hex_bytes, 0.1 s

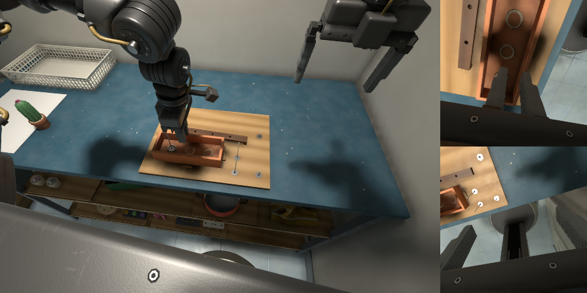R 202 211 298, 0 100 0, 98 0 -22, 110. L -101 417 339, 0 100 0, -13 0 -99, 18. Camera 540, 0 81 58, 100 0 0

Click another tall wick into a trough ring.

8007FF80080080080000091E8487F8800800800D5A
